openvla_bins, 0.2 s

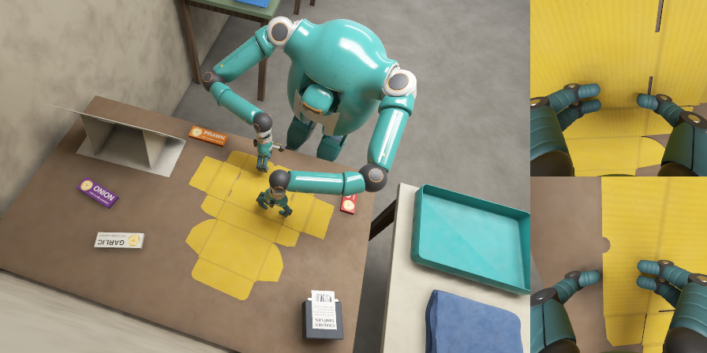R 7 -55 1313, 6 61 79, -29 77 -57, 46, tips 0 -32 129, 12 31 131, -12 31 130. L 34 131 1212, -6 51 86, 88 43 -19, 45, tips 0 32 130, 12 -30 131, -12 -30 130. Base. Camera 1146, 5 -47 -88

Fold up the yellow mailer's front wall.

128 128 129 128 126 126 93 128 128 128 128 128 128 128 128 128 104 127 128 129 122 117 94 128 129 128 128 128 128 128 128 128 128 128 128
